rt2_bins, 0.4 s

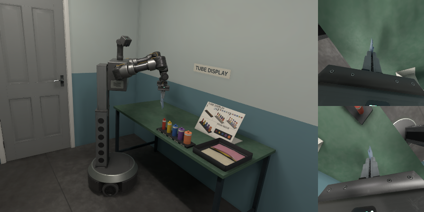R 489 -121 1081, 0 0 -100, -100 2 0, 2. L 493 87 1081, 0 0 -100, 100 -3 0, 3. Base. Camera 257 -2202 1636, 9 95 -30, 99 -7 7

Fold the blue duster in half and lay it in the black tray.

0 128 128 128 128 128 128 255 128 128 128 128 128 128 243 128 128 76
